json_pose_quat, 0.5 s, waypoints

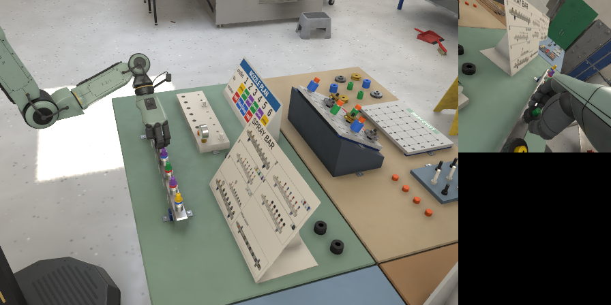R 503 -175 115, 0 -1 -100, -30 -95 1, 27, tips 11 33 148, 32 78 149, 8 80 150, -13 52 68. Base. Camera -103 -1203 977, 53 59 -61, 76 -65 3
{"arm": {"position": [0.503, -0.175, 0.115], "rotation": [0.003, 0.988, -0.152, 0.003], "gripper": 0.027, "thumb": [0.011, 0.033, 0.148], "index": [0.032, 0.078, 0.149], "middle": [0.008, 0.080, 0.150], "ring": [-0.013, 0.052, 0.068]}, "base": [0.000, 0.000, 0.000]}

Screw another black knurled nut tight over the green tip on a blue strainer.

{"arm": {"position": [0.500, -0.176, 0.118], "rotation": [-0.001, 0.987, -0.162, -0.002], "gripper": 0.031, "thumb": [0.011, 0.030, 0.148], "index": [0.032, 0.080, 0.149], "middle": [0.009, 0.082, 0.150]}}
